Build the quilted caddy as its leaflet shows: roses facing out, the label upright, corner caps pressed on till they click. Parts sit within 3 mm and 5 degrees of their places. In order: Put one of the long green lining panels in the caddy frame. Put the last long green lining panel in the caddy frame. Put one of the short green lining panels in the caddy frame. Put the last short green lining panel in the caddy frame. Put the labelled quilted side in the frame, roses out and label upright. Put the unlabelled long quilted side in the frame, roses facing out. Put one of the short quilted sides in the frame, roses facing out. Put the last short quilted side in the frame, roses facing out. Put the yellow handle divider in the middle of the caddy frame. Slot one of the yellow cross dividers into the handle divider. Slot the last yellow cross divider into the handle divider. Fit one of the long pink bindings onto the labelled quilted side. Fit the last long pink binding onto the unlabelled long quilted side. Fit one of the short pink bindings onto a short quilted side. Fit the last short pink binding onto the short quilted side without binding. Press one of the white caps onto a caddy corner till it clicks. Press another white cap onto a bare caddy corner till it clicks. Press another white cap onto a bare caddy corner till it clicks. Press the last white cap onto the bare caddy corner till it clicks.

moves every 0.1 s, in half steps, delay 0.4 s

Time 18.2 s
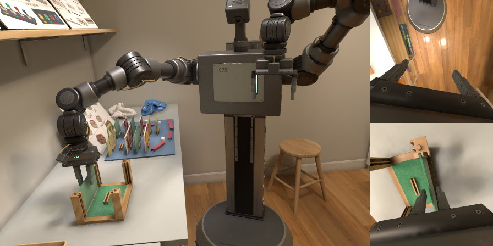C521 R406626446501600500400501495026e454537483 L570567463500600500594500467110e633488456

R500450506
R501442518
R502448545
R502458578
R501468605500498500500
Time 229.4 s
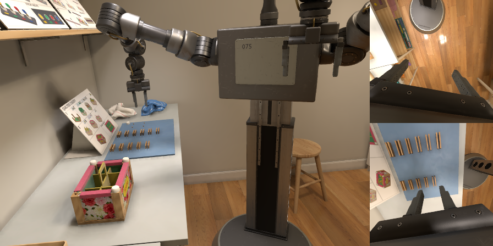C521 R439595577500600500600500508040e431494525 L582542426500600500591500459110e644463413

hold
hold
hold
hold
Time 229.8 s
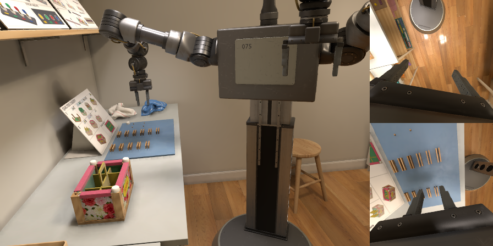C521 R439599587500600500600500505040e429498536 L581542426500600500591500459110e644463413

hold
B500500505
B500500512
B500500522
R501500498 B500500531
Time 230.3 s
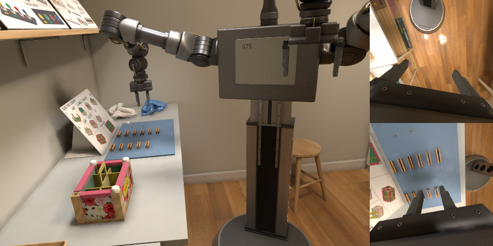C521 R439599587500600500600500505040e428499536 L582542426500600500591500459110e644463413

L504500499 B500500540
B500500547
R499498498 B500500554
B500500561
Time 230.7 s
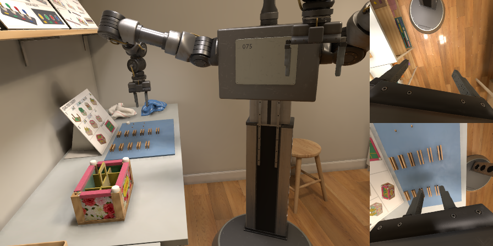C521 R436600581500600500600500510040e428499527 L585542426500600500593500462110e650463416

B500500567
R501500498 B500500572
B500500577
L502500501 B500500581
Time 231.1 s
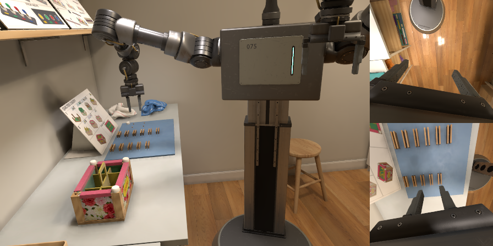C521 R429600560500600500597500523040e429498504 L599542427500600500597500476110e665463427

B500500585
B500500587
B500500588
B500500589
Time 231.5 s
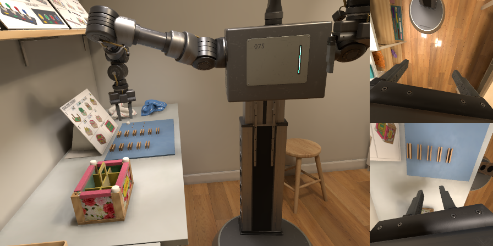C521 R425600527500600500590500543040e437498471 L618542432500600500600500496110e683463447

B500500588
B500500586
B500500584
B500500580
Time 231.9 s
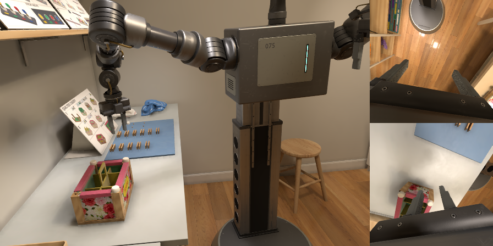C521 R429600487500600500577500564040e454498436 L640542443500600500598500521110e699463474

B500500576
B500500573
L500500500 B500500567
B500500560
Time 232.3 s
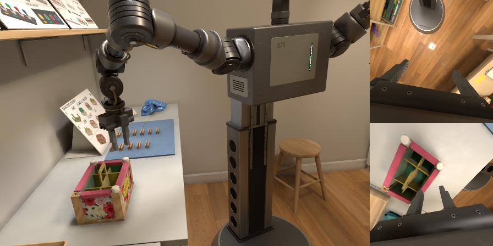C521 R440600455500600500562500579040e472498413 L655542457500600500591500541110e706463496

B500500553
R498500501 B500500546
B500500539
R499500502 B500500530
